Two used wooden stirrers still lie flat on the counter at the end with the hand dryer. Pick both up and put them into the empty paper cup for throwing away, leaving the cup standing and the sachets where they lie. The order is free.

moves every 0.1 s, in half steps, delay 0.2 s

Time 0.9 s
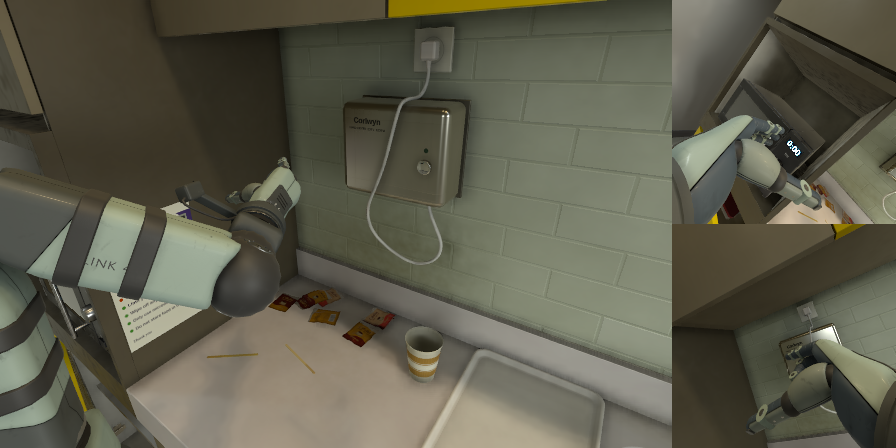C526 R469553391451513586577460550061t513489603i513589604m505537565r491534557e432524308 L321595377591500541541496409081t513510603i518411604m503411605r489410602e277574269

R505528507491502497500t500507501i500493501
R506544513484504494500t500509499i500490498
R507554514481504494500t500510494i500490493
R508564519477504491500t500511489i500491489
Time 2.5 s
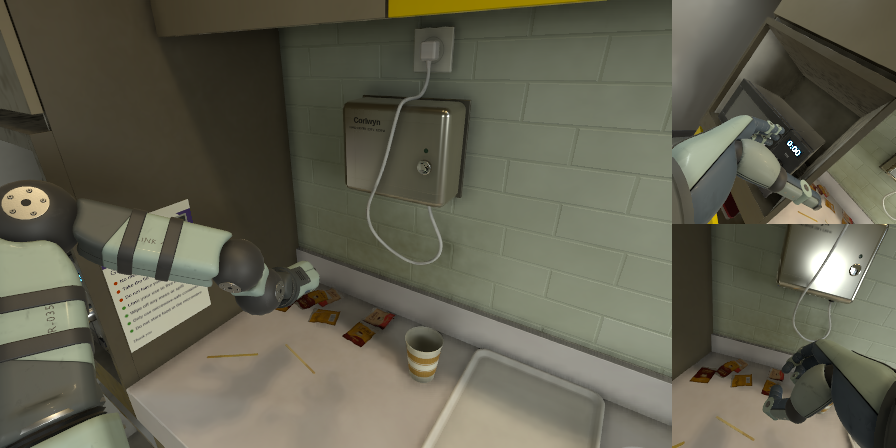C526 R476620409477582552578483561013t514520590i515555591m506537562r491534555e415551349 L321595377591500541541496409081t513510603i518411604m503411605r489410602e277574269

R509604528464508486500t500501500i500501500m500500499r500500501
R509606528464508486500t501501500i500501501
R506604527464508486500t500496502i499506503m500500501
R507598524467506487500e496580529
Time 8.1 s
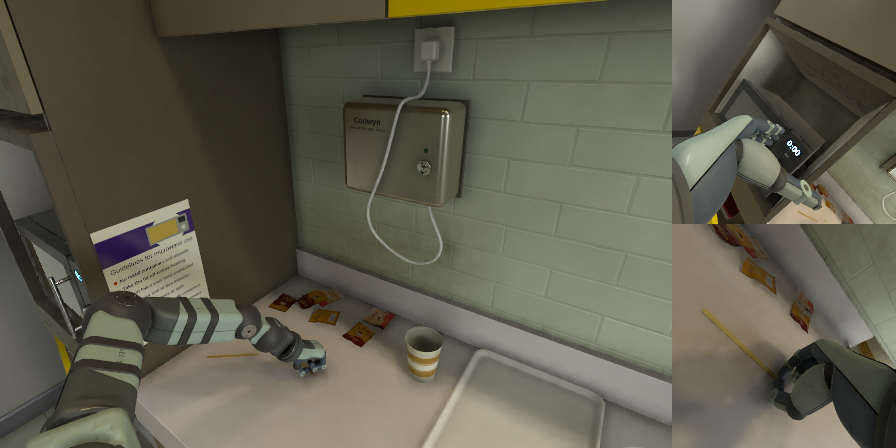C526 R479684421500600500583500556000t514531591i516545592m505536562r491534556e415597366 L321595377591500541541496409081t513510603i518411604m503411605r489410602e277574269

Ri501496498
Rm500500497
Rm500500497r500500498
Rr500500498
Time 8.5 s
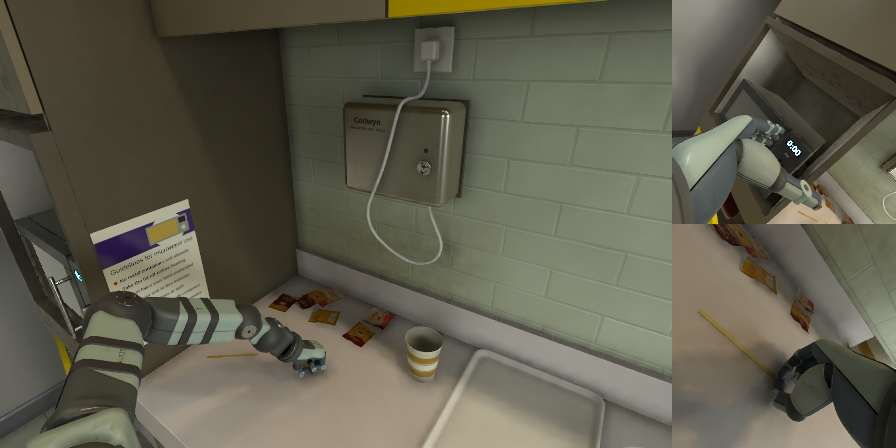C526 R479684421500600500583500556000t515530590i516544591m506537559r491534553e415597366 L321595377591500541541496409081t513510603i518411604m503411605r489410602e277574269

hold
Rm500500498r500500498
R502494499
R501488497
R502478499m500501498r500501499
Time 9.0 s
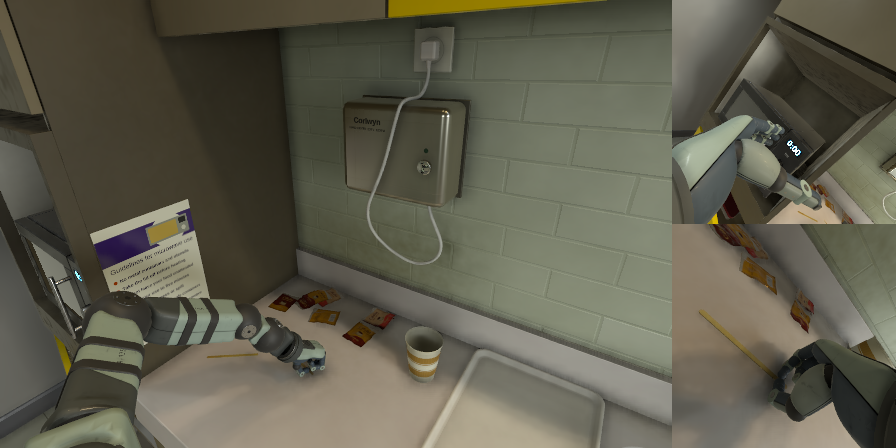C526 R478684421500600500583500556000t515530590i516544592m506537556r491534550e415597366 L321595377591500541541496409081t513510603i518411604m503411605r489410602e277574269

R503468498
R508454497498496497500
R511438498496488491500r500501499
R518424498493482483500
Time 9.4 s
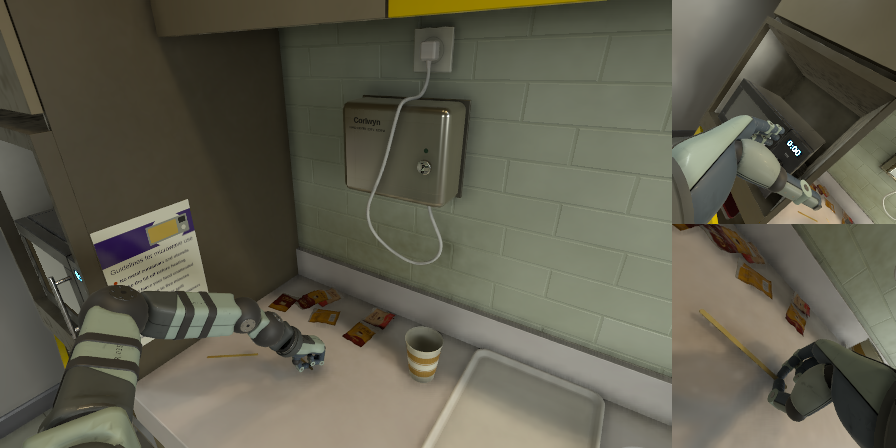C526 R479678421501600500582500557000t515530590i516544592m506538554r491535549e414593366 L321595377591500541541496409081t513510603i518411604m503411605r489410602e277574269

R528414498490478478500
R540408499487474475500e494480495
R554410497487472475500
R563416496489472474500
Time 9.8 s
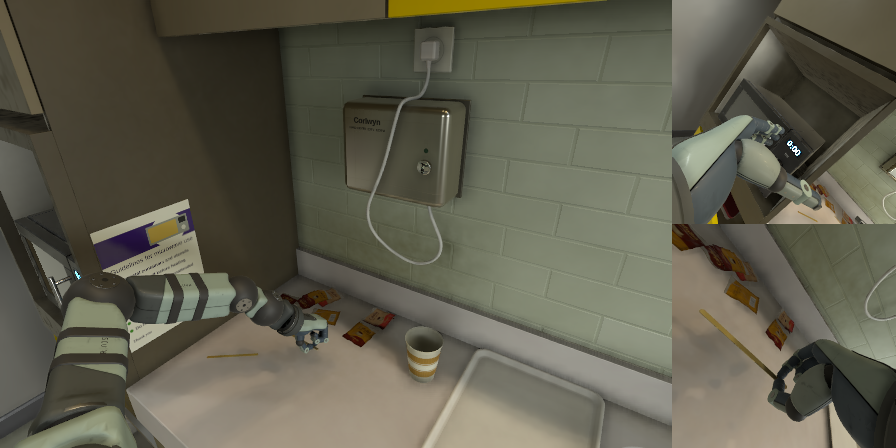C526 R485661421516599494572493569000t515530590i516544592m506538554r491535548e411587364 L321595377591500541541496409081t513510603i518411604m503411605r489410602e277574269

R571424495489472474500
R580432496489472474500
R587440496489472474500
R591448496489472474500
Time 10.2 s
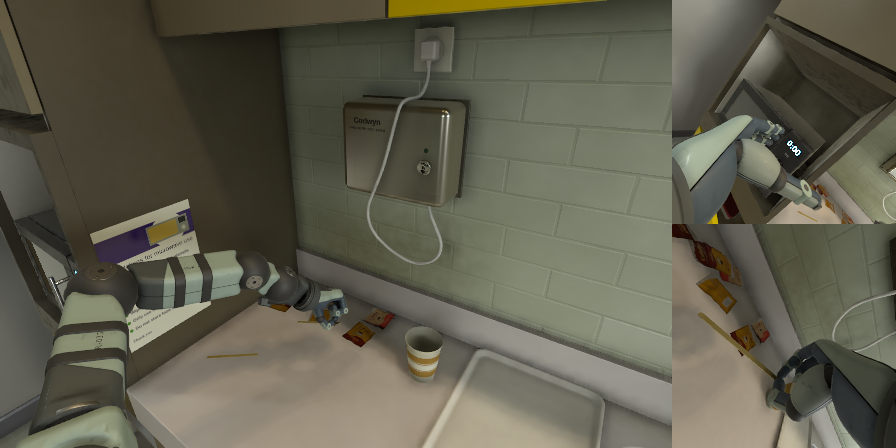C526 R500645421535593491554487583000t515530590i516544592m506538554r491535548e416583365 L321595377591500541541496409081t513510603i518411604m503411605r489410602e277574269

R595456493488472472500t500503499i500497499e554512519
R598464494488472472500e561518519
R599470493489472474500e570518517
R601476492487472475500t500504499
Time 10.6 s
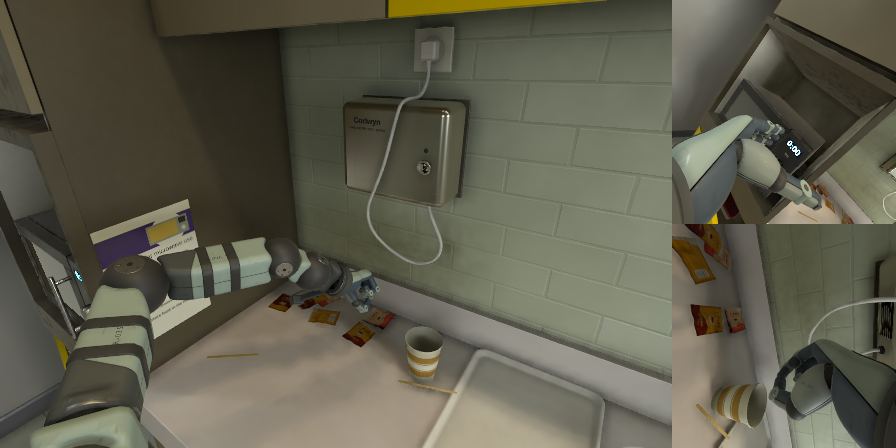C526 R520635420554584493533487593000t515533589i516542591m506538554r491535548e427584369 L321595377591500541541496409081t513510603i518411604m503411605r489410602e277574269

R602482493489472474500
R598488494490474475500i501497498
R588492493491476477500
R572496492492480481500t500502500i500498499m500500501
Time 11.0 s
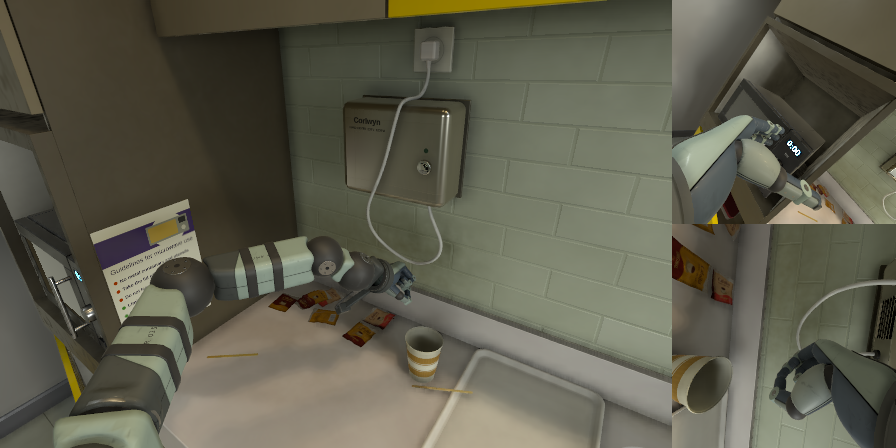C526 R541631419569572498512491599000t515533590i516542591m506538554r491535548e444587371 L321595377591500541541496409081t513510603i518411604m503411605r489410602e277574269

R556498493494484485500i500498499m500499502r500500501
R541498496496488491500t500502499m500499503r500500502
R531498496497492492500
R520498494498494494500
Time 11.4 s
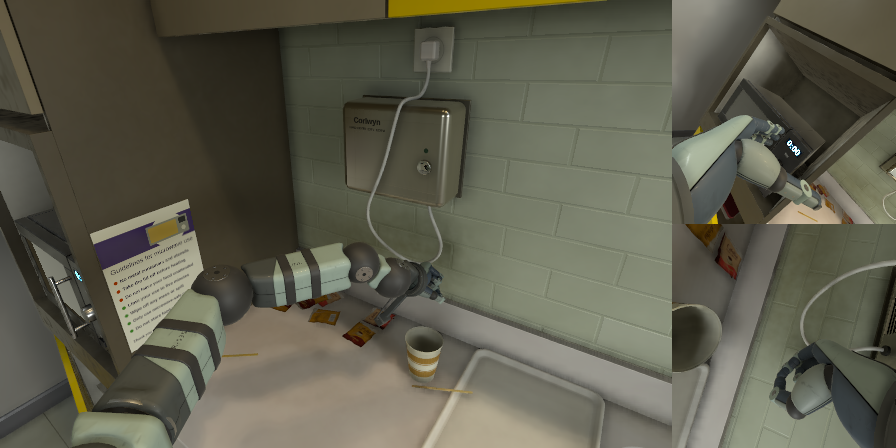C526 R554630419577564504499495600000t514533590i516542591m506537555r491535549e456590370 L321595378591500541541496409081t513510603i518411604m503411605r489410602e277574269

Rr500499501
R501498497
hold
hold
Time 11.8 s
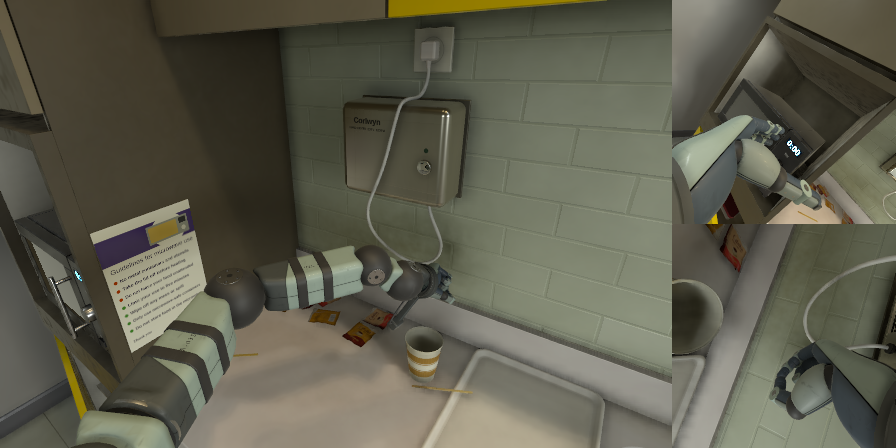C526 R557630419578562506496496600000t514533590i516542591m506537557r491535551e458591370 L321595378591500541541496409081t513510603i518411604m503411605r489410602e277574269

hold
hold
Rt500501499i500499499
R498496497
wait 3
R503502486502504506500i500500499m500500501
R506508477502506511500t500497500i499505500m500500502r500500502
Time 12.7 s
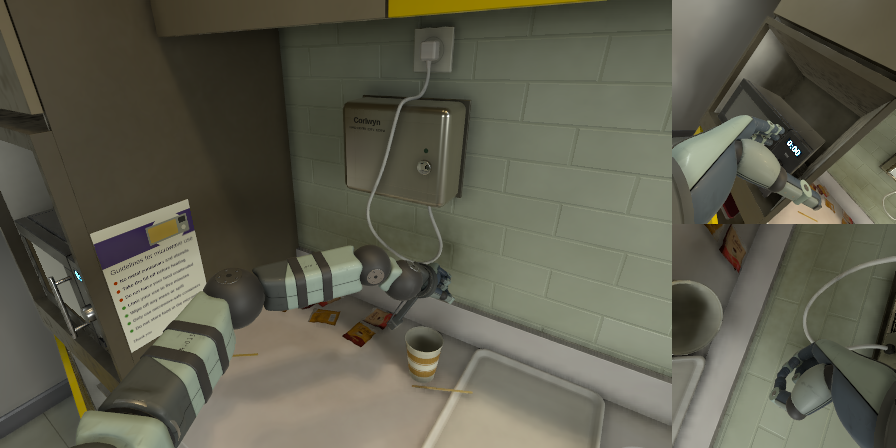C526 R557630419578562506496496600000t514533590i516542591m506537557r491534551e458591370 L321595378591500541541496409081t513510603i518411604m503411605r489410602e277574269

R510516469503510515500t500492501i499511500m500501503r500499504e516504499
R511520466502510518500t500491501i498512501m500501503e519504496
R514530461501512523500m500500502r500500503e530496491
R515538458505516528500m500499503
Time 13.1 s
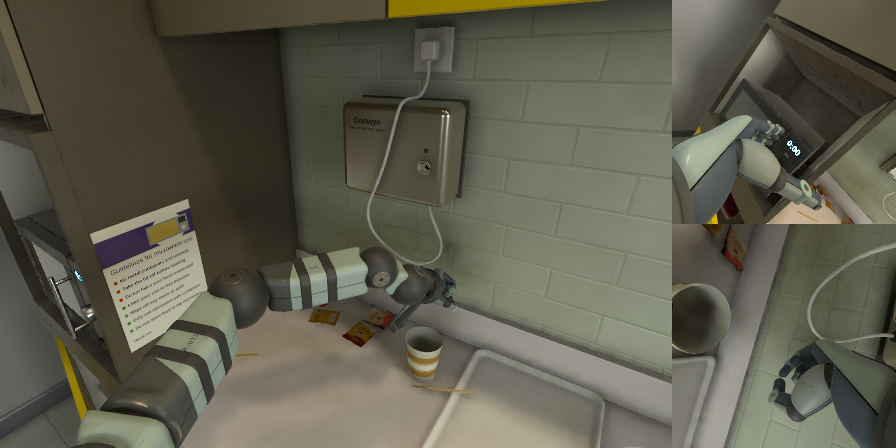C526 R559634413572569502502495600005t514527590i515552591m506537560r491534554e461591369 L321595377591500541541496409081t513510603i518411604m503411605r489410602e277574269

R517548457504518531500i500501500
R515554458505518533500i500499500
R513558462505518533500
R512562468505518533500
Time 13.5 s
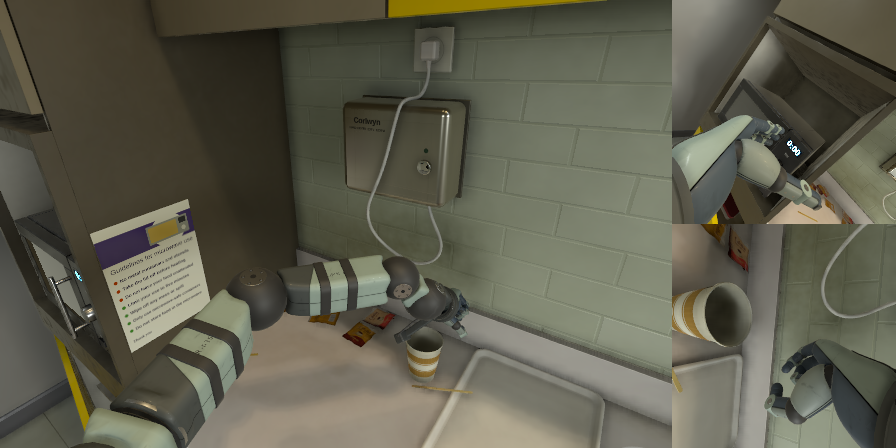C526 R561644405555583497516493599009t514524591i514555592m506536562r491534556e470590366 L321595377591500541541496409081t513510603i518411604m503411605r489410602e277574269

R511564473504518534500
R510564476504518534500
R508558480503516529500
R507550485504514524500
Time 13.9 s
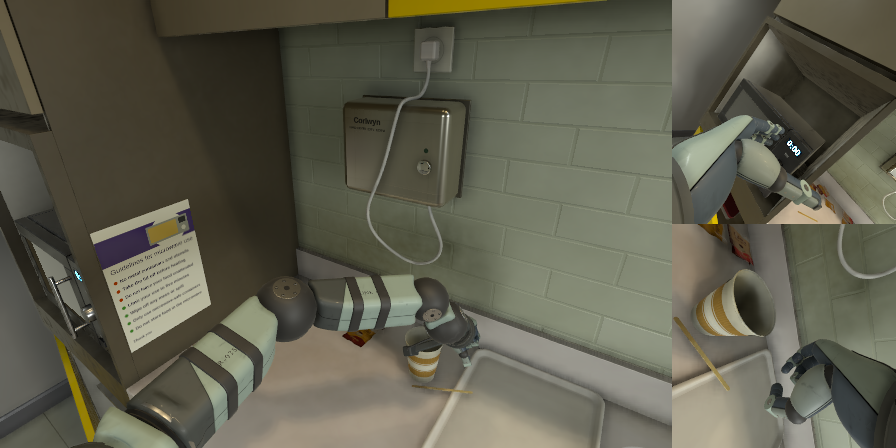C526 R563658399533594494530496595009t514524591i514555592m506536562r491534556e482592360 L321595378591500541541496409081t513510603i518411604m503411605r489410602e277574269

R503538491504510519500
R502530492503508515500
R500522493502506511500
R501516494501506509500
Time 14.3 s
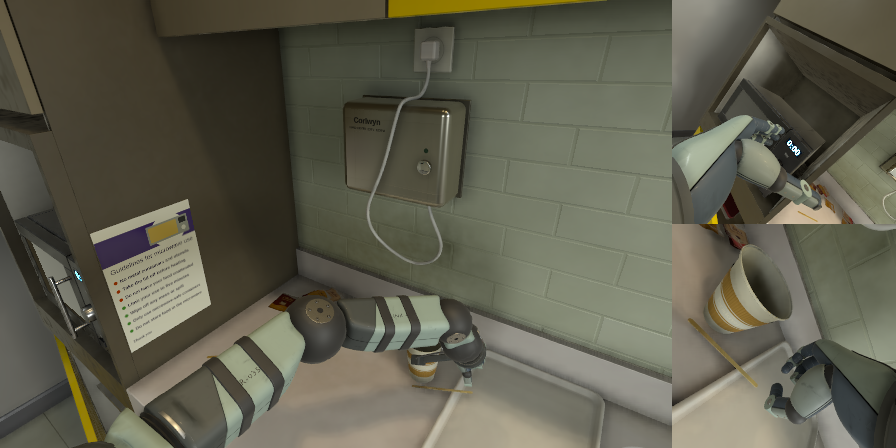C526 R564668397518598494538499592009t514524591i514555592m506536562r491534556e490596354 L321595378591500541541496409081t513510603i518411604m503411605r489410602e277574269

hold
hold
hold
R498498497
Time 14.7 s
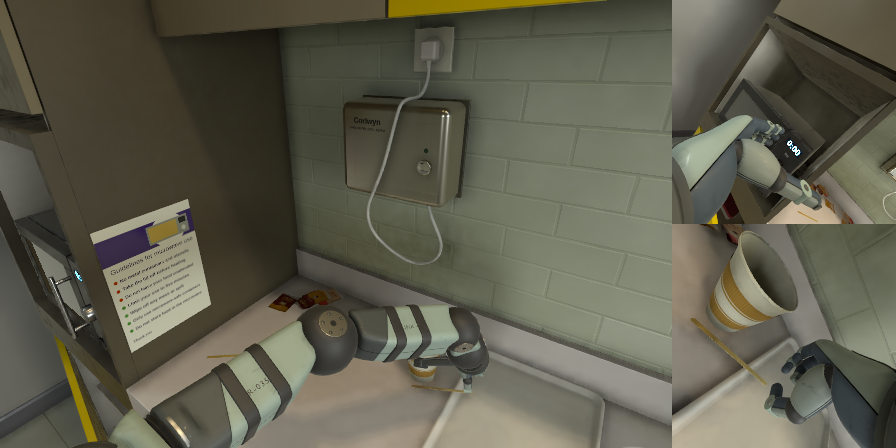C526 R564670397514599494541500591009t514524591i514555592m506536562r491534556e492597352 L321595378591500541541496409081t513510603i518411604m503411605r489410602e277574269

hold
hold
R496518501
R492540503
R495544503
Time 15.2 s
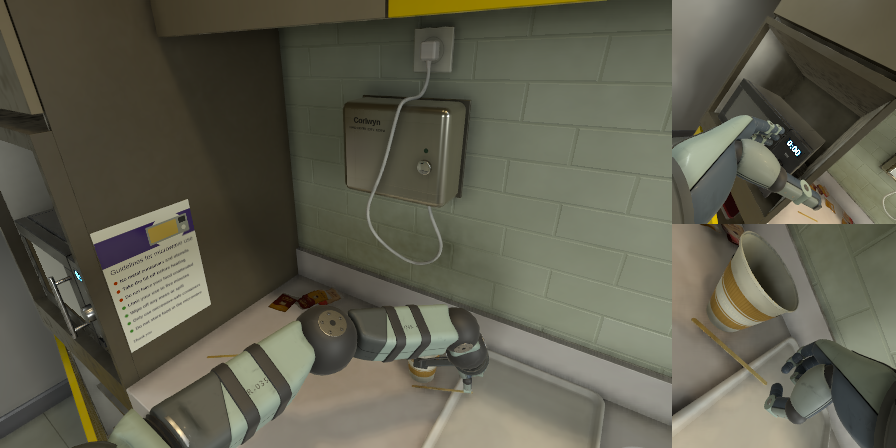C526 R564670397514599494541500591009t514524591i514555592m506536562r491534556e492598352 L321595378591500541541496409081t513510603i518411604m503411605r489410602e277574269

R497534502
R497522499
R498514497
R498506497
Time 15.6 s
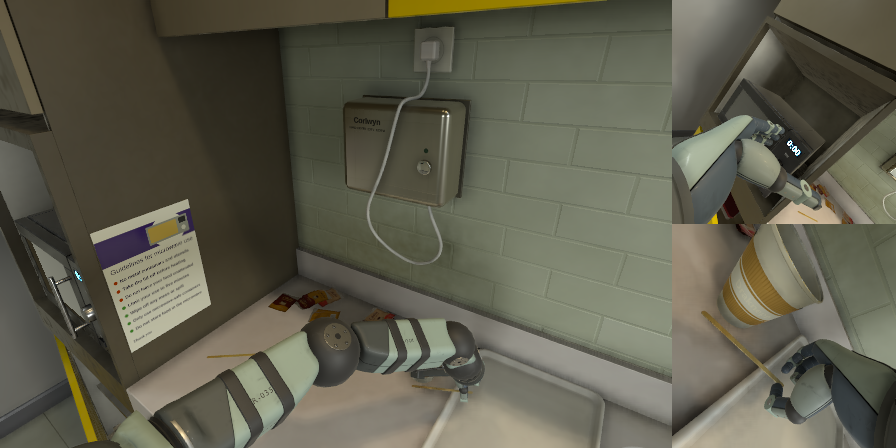C526 R563679398514599493541500591009t514524591i514555592m506536562r491534556e493603351 L321595378591501541541496409081t513510603i518411604m503411605r489410602e277574269

hold
hold
hold
Rt500503500i500496500
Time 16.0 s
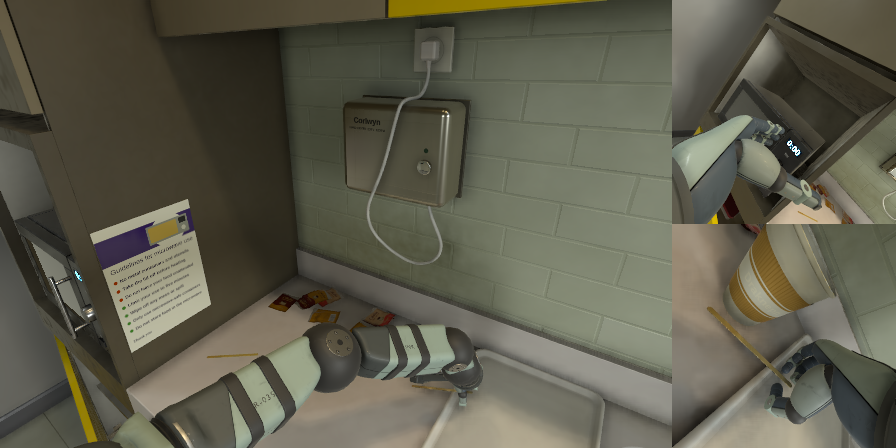C526 R563681398514599494541500591009t514524591i514555592m506536562r491534556e493603351 L321595378591500541541496409081t513510603i518411604m503411605r489410602e277574269

Rt501505500i501495500
Ri501494500
Rt500503500i501494500
Ri501495500
Rt500501500i501495500
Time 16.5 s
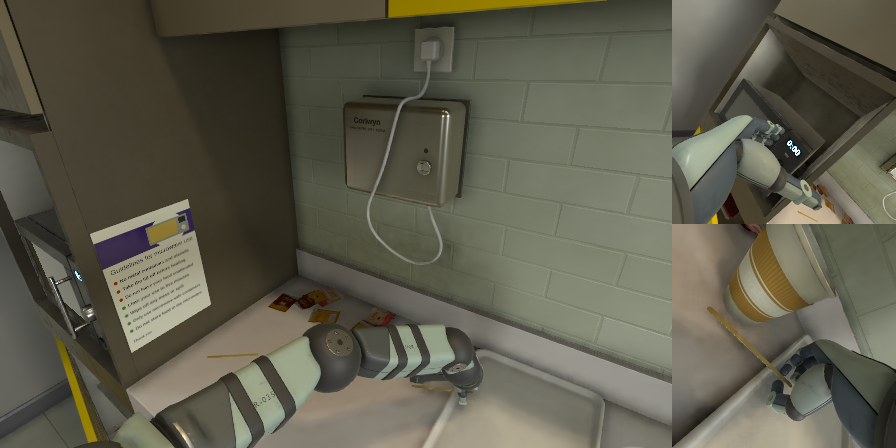C526 R563681398514599494541500591002t515528591i515548592m506536562r491534556e493603351 L321595378591500541541496409081t513510603i518411604m503411605r489410602e277574269

Rt500503500i500496499
Rt500501500i500499500
Rt500502498i500498498m500500499r500500499
Rt501504497i501496497m500500497r500500497
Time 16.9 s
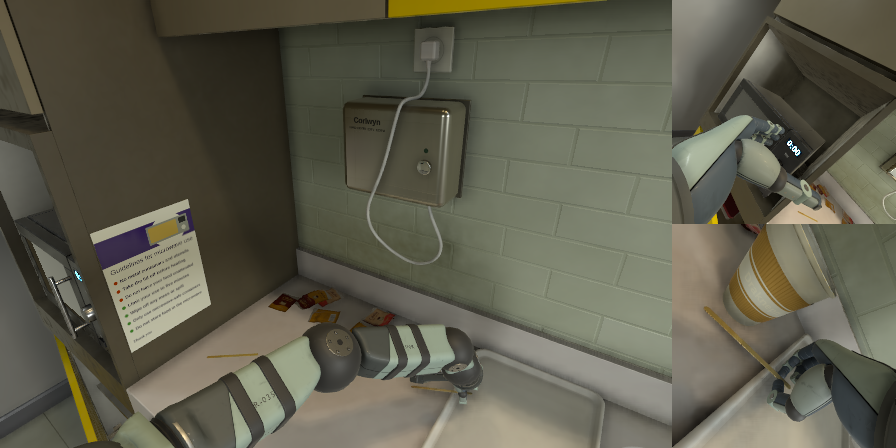C526 R563681398514599494541500591000t514529591i516545592m506536562r491534556e493603351 L321595378591500541541496409081t513510603i518411604m503411605r489410602e277574269

hold
Ri501496498m500500497
Rm500500497r500500498
Rr500500498
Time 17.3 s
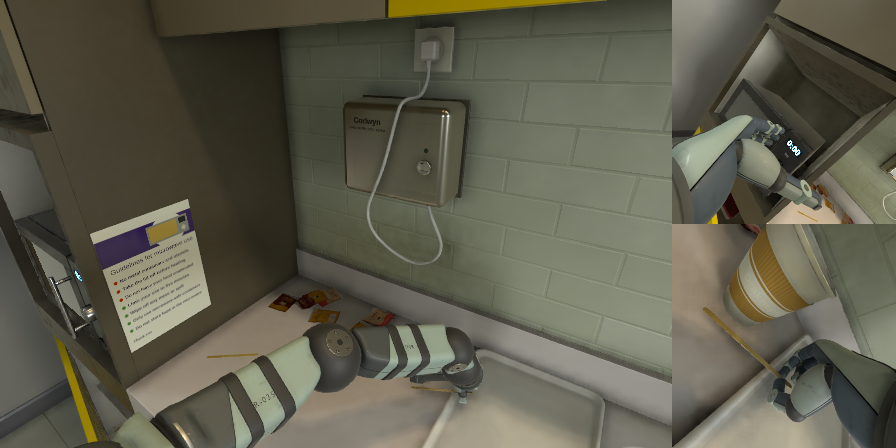C526 R563681398514599494541500591000t515530590i516544591m506536559r491534553e493603351 L321595378591500541541496409081t513510603i518411604m503411605r489410602e277574269

Rm500500497r500500498
R498494497500498500500
R495488493t500503499i500496498m500500498r500500498
R494478492501498497500
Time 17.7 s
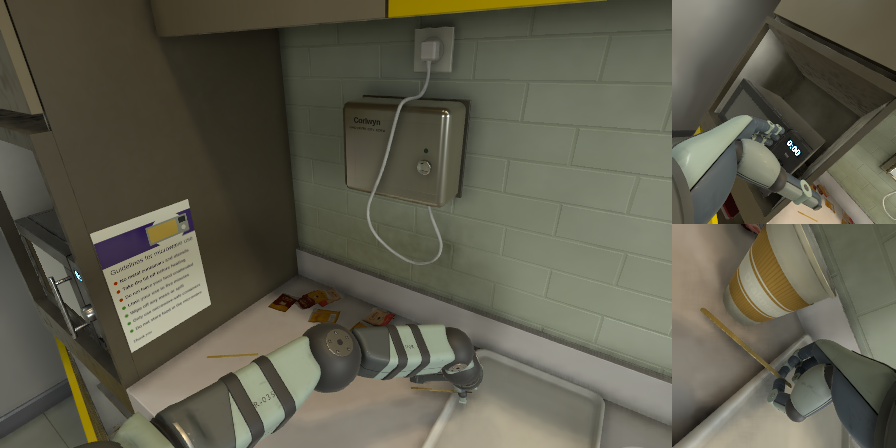C526 R563680398514599494540500592000t515530590i517544591m506536556r491534551e493603351 L321595378591500541541496409081t513510603i518411604m503411605r489410602e277574269

R492470496499498491500
R489456498497496485500m500501499r500501499
R487440499495494479500e441474548
R486426500494492473500e429472549
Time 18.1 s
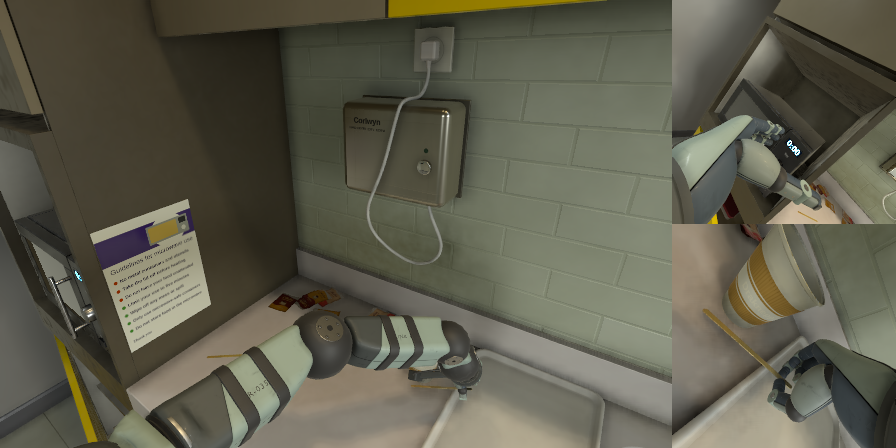C526 R562675397520598493538499592000t515530590i516544592m506537555r491534549e488599356 L321595377591500541541496409081t513510603i518411604m503411605r489410602e277574269

R484416501493490468500
R482410502495490467500
R482410505493490466500
R482412510493490466500
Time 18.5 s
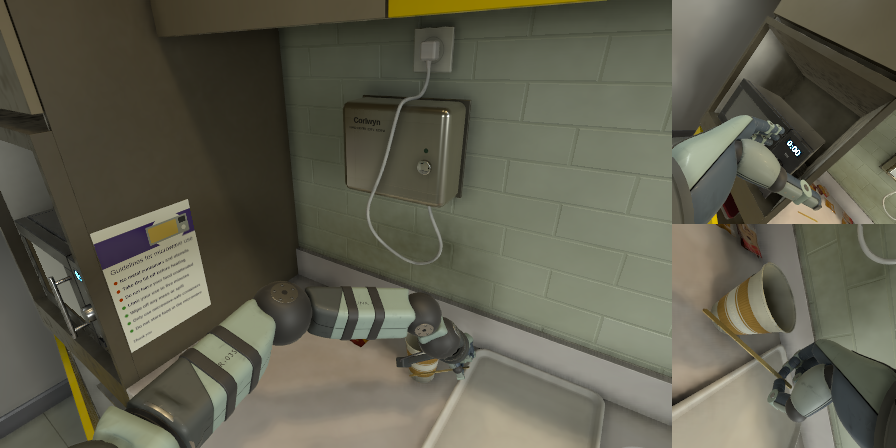C526 R559658398541591491532496595000t515530590i516544592m506537554r491535549e472592365 L321595378591500541541496409081t513510603i518411604m503411605r489410602e277574269

R482414512492490467500
R482416520492490467500
R485420527493490466500
R488432535495490467500e451512510
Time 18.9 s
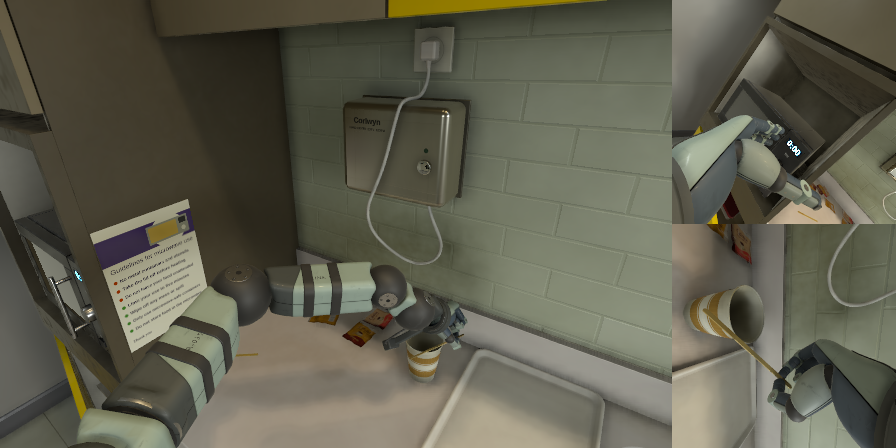C526 R557640401562578490523494597000t515530590i516544591m506537554r491535549e458588370 L321595378591500541541496409081t513510603i518411604m503411605r489410602e277574269

R493448543493492468500
R498468543494492473500
R499482537495494479500
R499494527496496483500
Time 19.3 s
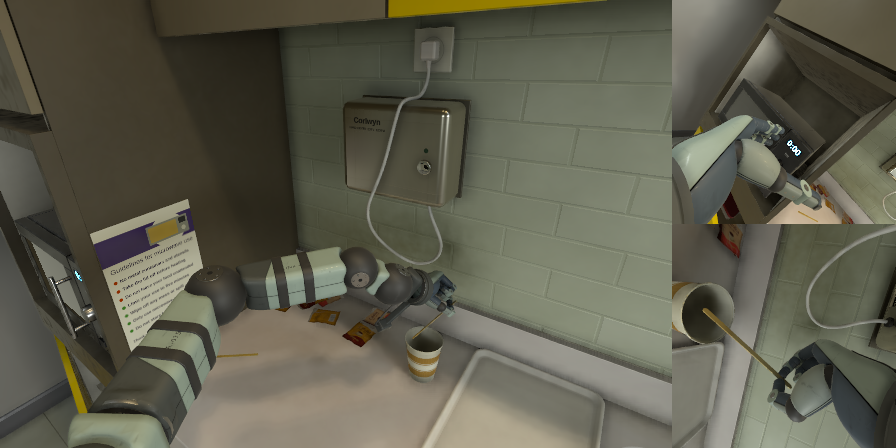C526 R555628410578562491515495599000t515530590i516544591m506537554r491535549e450591371 L321595378591500541541496409081t513510603i518411604m503411605r489410602e277574269

R497498521498496487500
R499500513500496490500
hold
R499498498
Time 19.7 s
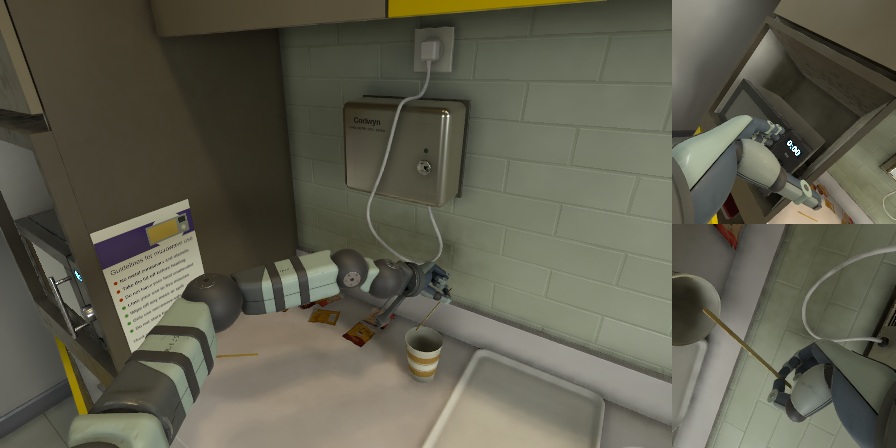C526 R556627416584553493512495599000t515530590i516544591m506537554r491535549e449595371 L321595378591500541541496409081t513510603i518411604m503411605r489410602e277574269

hold
hold
hold
R495520496498500494500
R489544498497500485500
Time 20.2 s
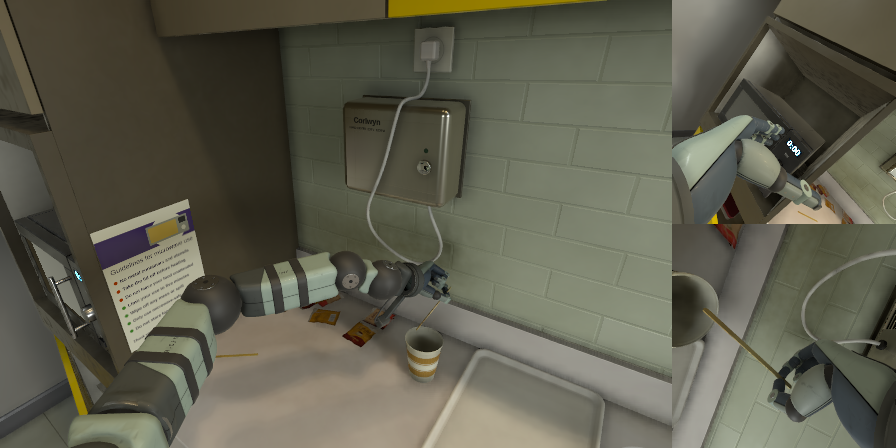C526 R556627416585553493512495599000t515530590i516544591m506537554r491535549e449595371 L321595377591500541541496409081t513510603i518411604m503411605r489410602e277574269

R483560500498500479500
R482564498500500478500
R482568498499500477500e470578489
R483566497497500478500e474578484
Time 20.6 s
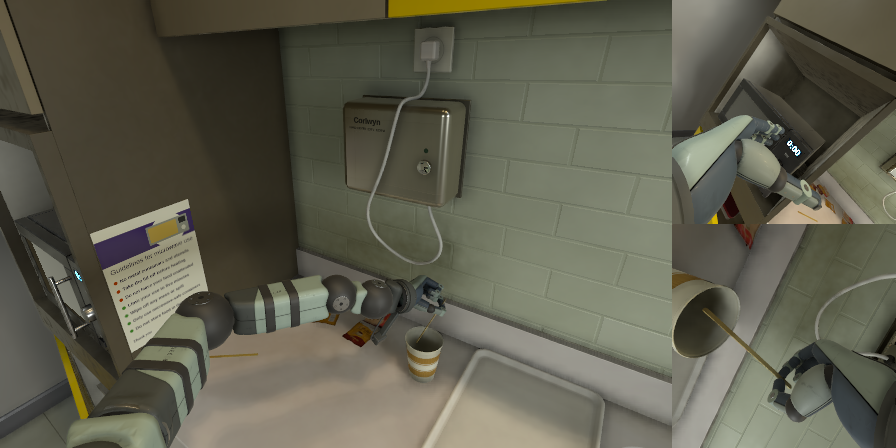C526 R553638416590542492511495599000t515530590i516544591m506537554r491535549e443606371 L321595378591500541541496409081t513510603i518411604m503411605r489410602e277574269

R486554497497500485500
R489540498500500493500
R492528498
R493522497
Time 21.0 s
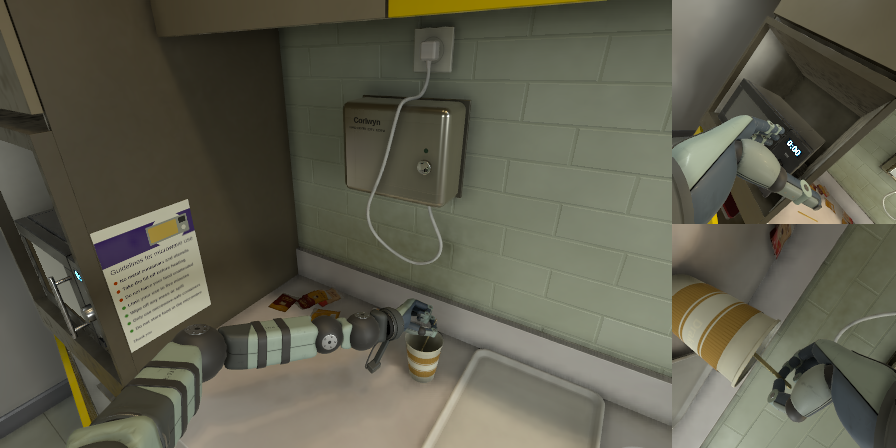C526 R550649416595531491510496599000t515530590i516544591m506537554r491535549e440618369 L321595378591500541541496409081t513510603i518411604m503411605r489410602e277574269

R496510498
R498502497
hold
hold
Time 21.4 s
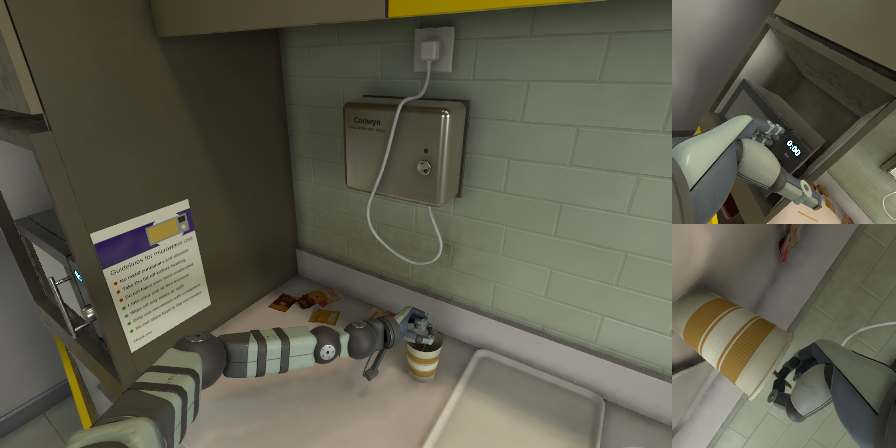C526 R549652416595531492510495599000t515530590i516544591m506537554r491535549e439620368 L321595377591500541541496409081t513510603i518411604m503411605r489410602e277574269

Ri501497498
Rt500501500i500499500
Rt500499500i500501500
hold
Rt500499500
